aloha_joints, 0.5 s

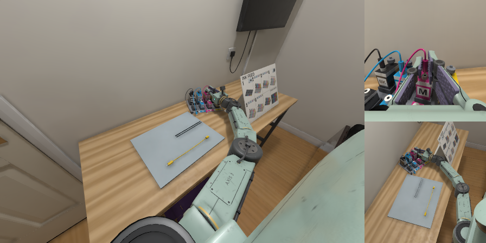R joints 80 83 -93 40 10 35 -105, 813 -633 120, 99 -11 2, -11 -99 2, 11. Torso joints 587. Base. Head -32 41. Camera 228 -44 524, 64 -39 -66, -52 -85 0
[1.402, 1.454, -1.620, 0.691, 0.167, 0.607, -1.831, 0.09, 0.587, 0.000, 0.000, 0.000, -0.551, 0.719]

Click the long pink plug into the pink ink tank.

[1.401, 1.448, -1.617, 0.689, 0.166, 0.607, -1.836, 0.06, 0.587, 0.000, 0.000, 0.000, -0.551, 0.719]
